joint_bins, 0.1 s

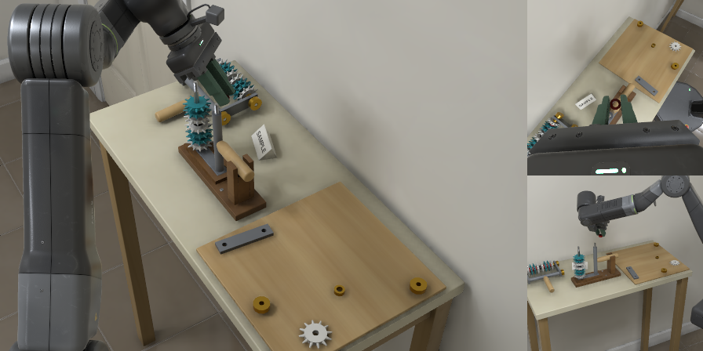R joints -34 46 62 -32 83 -68, 637 186 236, 18 -52 -84, -94 -33 0, 19. Torso joints 492. Camera -207 -527 1102, 58 43 -70, 59 -80 0

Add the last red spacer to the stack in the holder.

124 135 113 128 135 124 0 128
